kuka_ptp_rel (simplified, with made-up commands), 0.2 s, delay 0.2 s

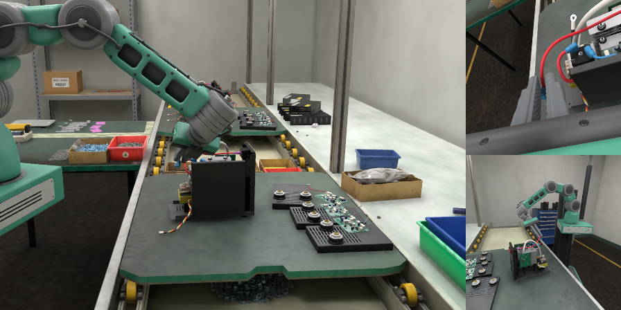R joints 76 31 40 63 -79 43 -37, 413 -309 302, 61 55 -58, 47 -83 -29, 10. Torso joints 582. Camera -778 -740 646, 94 23 -26, 24 -97 1

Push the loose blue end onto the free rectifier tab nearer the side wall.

PTP_REL {A1 -1.09, A2 -2.88, A3 1.53, A4 -0.31, A5 1.32, A6 0.45, A7 -7.11}
GRIP(0.0)
